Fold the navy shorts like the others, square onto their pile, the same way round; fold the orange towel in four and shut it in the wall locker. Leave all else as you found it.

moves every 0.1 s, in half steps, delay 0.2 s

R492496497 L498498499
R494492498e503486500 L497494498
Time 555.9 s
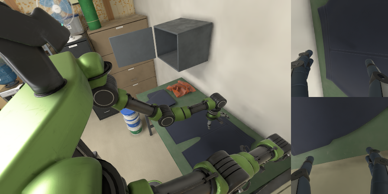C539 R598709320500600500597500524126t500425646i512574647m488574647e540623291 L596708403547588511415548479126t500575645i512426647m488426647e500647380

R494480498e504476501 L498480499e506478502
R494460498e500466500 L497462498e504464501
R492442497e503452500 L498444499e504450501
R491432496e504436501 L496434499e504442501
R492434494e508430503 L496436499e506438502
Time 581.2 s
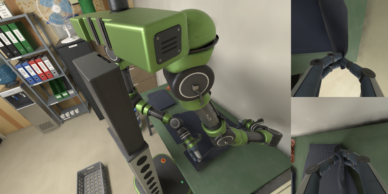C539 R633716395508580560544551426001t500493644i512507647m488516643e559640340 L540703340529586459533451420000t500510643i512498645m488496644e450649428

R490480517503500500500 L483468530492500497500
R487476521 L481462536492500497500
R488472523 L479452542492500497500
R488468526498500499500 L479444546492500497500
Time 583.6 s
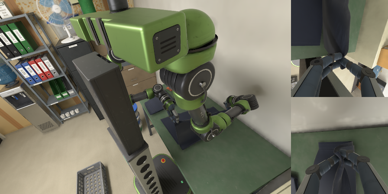C539 R621700425510594532543524413001t500493643i512507647m488516644e547644350 L519675391528581448534442426000t500509643i512498645m488496644e413639415

R485528534489504495500 L476552557512500507500
R485528531489502495500 L475554554511500508500
R484526528491502496500 L477550548510500507500
R488524523491502496500 L479546542510500507500
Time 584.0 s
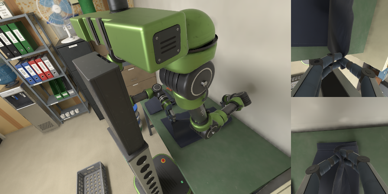C539 R619704430513596525542518411001t500493643i512507647m488516644e547643352 L515683400525585453535447423000t500509643i512498645m488496644e415639410

R489520522492502497500 L484540535509500504500
R490518517 L485534531506500505500
R492512514497500498500 L488526523505500504500
R495510511497500498500 L489520519
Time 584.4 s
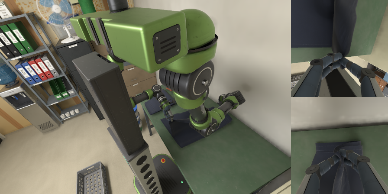C539 R617709434515597520542512410001t500493643i512507647m488516644e547643355 L512690408522588458537453420000t500509643i512498645m488496644e418639405

R497506508 L493514512503500502500
Ri500476488 L494510508
R497502500
hold
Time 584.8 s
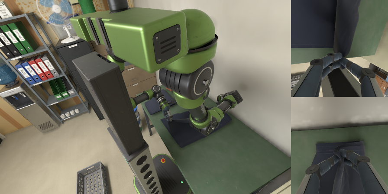C539 R616711436516597518542510410001t500493643i512507647m488516644e548642357 L511694411520589459538455419000t500509643i512498645m488496644e420640402

hold
R498498499
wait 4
R500498497
L500500497
hold
hold
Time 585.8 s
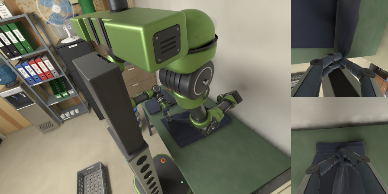C539 R616711436516597518542510410001t500493643i512507647m488516644e548642357 L511695411520589460538455419000t500509643i512498645m488496644e421640402

L498498499
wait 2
R499500502498500499500 L497502500
L496504505
R498504506498502499500 L495510511503500500500
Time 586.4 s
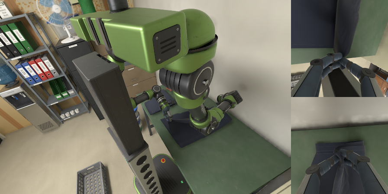C539 R616711436516597518542510410001t500493643i512507647m488516644e548642357 L511695411520589460538455419000t500509643i512498645m488496644e421640403

R497506508498502499500 L495514516
R495510514497502498500 L492520524503498502500
R495510516 L490526530503498502500
R495514521496500495500 L490532535505498504500
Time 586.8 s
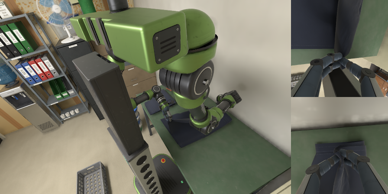C539 R616712437517597517541508409001t500493643i512507647m488516644e548642358 L510697414520590461538456419000t500509643i512498645m488496644e422640401

R495516524496502495500 L488536536
R493518522495502494500 L487538538505500504500
R493518522496502495500 L486538539506500502500
R493518522496502495500 L488540541506498502500
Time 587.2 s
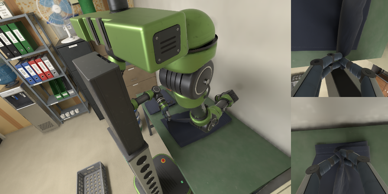C539 R616715440520597514541505409001t500494643i512507648m488516644e549641360 L509702419519591462540458418000t500509643i512498645m488496644e426641400

R493518522496502495500 L487540538505498504500
R492518521496502495500 L487540538505498504500
R493520520496500495500 L487540538505500504500
R495520521495500496500 L488542536505500504500
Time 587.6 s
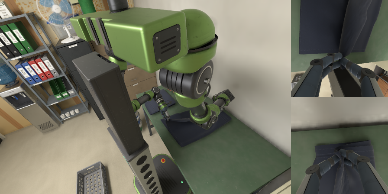C539 R615719445523597511539501408001t500494643i512507648m488516644e550640364 L507710427518592465541461418000t500509643i512498645m488496644e432643400

R495520521495500496500 L488542536504500505500
R495520521495502496500 L490544535504500505500
R493520520496502495500 L488544533504500505500
R493520520496502495500 L489542532504500505500
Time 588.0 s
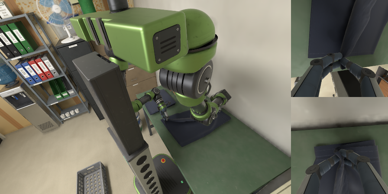C539 R614722448525597509539498408001t500494643i512507648m488516644e551638367 L505716433516593467542463417000t500509643i512498645m488496644e436644401

R494518515495502496500 L489538529504500505500
R495514514 L491532526504500505500
R495512511497500498500 L493526520
R497508508 L495518514503500502500
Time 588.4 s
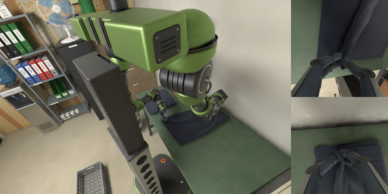C539 R613726451527596505538495408001t500494643i512507648m488516644e553635373 L503724439513594469543466416000t500509643i512498645m488496644e442646405

R498506503 L495512506
hold
hold
hold
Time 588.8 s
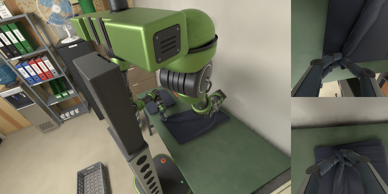C539 R613727452528596505538493408001t500494643i512507648m488516644e554634374 L503727441512595470543468416000t500509643i512498645m488496644e443647406

R499496502i500476488 L499498502i500517491
R499494502t500510494i500487493m500496499 L499496502t500490495i500506496m500503498
R499492502t500489501i500509499m500508502 L498494503t500509501i500485501m500485502
R497492500t500474502i500523499m500516503 Lt500523503i500473502m500477503
R497492500t500472502i500526499m500517502 L497494500t500527503i500474501m500473502
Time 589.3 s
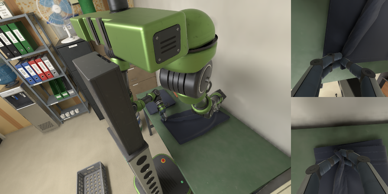C539 R613727453528596505538494408002t500493643i512508647m488516644e554634375 L503727441512595470543468416000t500509643i512497645m488495644e443647406

R497492500t500480501m500511501 L497492500t500518502i500480501
R497492500t500492500i500509499 L497490500t500507500i500490500m500490500
R497490500t500499500i500502500 L499490502t500501500m500497500
R497488500 L499488502
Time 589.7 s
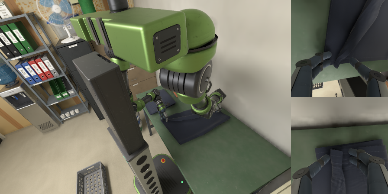C539 R613726453528596505538493408050t500466645i512532646m488532646e553634374 L502726441512595470543468416048t500534646i512470647m488469646e443647406

R497486500 L499486502
R497480500 L497480500
R497474500 L497476500
R497466500 L497468500
